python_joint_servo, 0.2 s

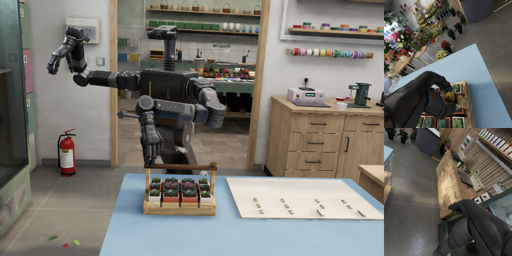R joints 72 80 -15 109 -91 112 -157, 327 -440 445, 0 0 -100, 100 0 0, 96, tips 15 -12 123, 21 106 124, 4 106 125, -13 107 122, -28 104 102. L joints 77 37 -73 89 42 -103 96, 566 261 179, 1 -1 -100, -60 -80 0, 27, tips 15 -25 124, 24 -67 126, 6 -67 126, -10 -41 66, -21 -39 59. Torso joints 361. Base. Camera 1631 989 657, -86 -44 -26, -46 88 5
right.servo_j([1.258, 1.400, -0.258, 1.908, -1.593, 1.950, -2.736])
right.gripper.move(0.096)
right.move_thumb(0.015, -0.012, 0.123)
right.move_index(0.021, 0.106, 0.124)
right.move_middle(0.004, 0.106, 0.125)
right.move_ring(-0.013, 0.107, 0.122)
right.move_little(-0.028, 0.104, 0.102)
left.servo_j([1.342, 0.647, -1.280, 1.554, 0.724, -1.806, 1.672])
left.gripper.move(0.027)
left.move_thumb(0.015, -0.025, 0.124)
left.move_index(0.024, -0.067, 0.126)
left.move_middle(0.006, -0.067, 0.126)
left.move_ring(-0.010, -0.041, 0.066)
left.move_little(-0.021, -0.039, 0.059)
torso.move(0.361)
base.move(0.000, 0.000, 0.000)

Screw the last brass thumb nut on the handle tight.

right.servo_j([1.262, 1.397, -0.258, 1.908, -1.593, 1.954, -2.734])
left.servo_j([1.345, 0.638, -1.283, 1.541, 0.727, -1.826, 1.689])
left.gripper.move(0.018)
left.move_thumb(0.015, -0.029, 0.124)
left.move_index(0.024, -0.061, 0.126)
left.move_middle(0.006, -0.064, 0.125)
left.move_little(-0.021, -0.038, 0.059)
